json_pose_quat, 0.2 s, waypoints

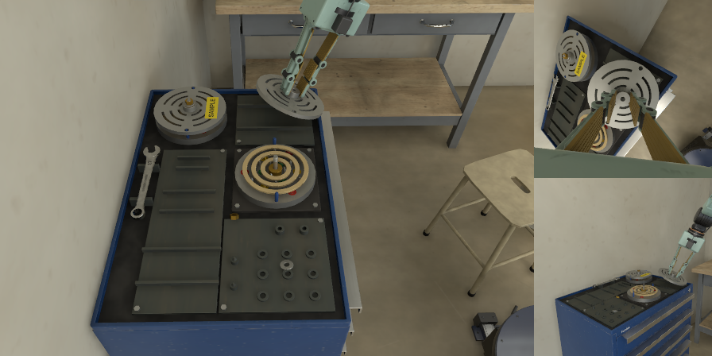R 906 -443 93, 39 16 -91, -84 -34 -42, 33. Camera 991 469 763, -1 -67 -74, -100 1 0
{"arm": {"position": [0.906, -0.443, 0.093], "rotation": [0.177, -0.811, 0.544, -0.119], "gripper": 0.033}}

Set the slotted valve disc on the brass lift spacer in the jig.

{"arm": {"position": [0.906, -0.439, 0.103], "rotation": [0.181, -0.811, 0.544, -0.121], "gripper": 0.000}}
